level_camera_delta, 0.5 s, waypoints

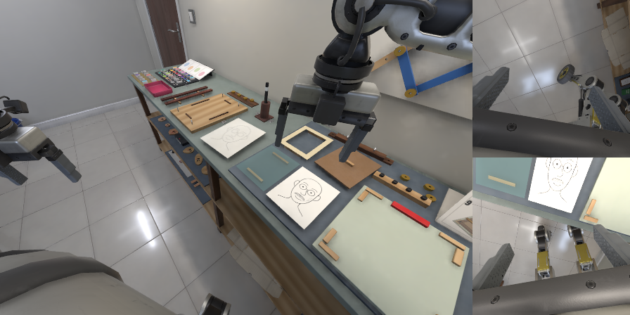R 143 215 252, 0 100 0, 93 0 -36, 110. L -431 302 247, 0 100 0, 100 0 7, 110. Base. Head 21 44. Camera 478, 0 70 72, 100 0 0

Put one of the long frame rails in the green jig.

R501500500 L501500501500501500500 B500500393
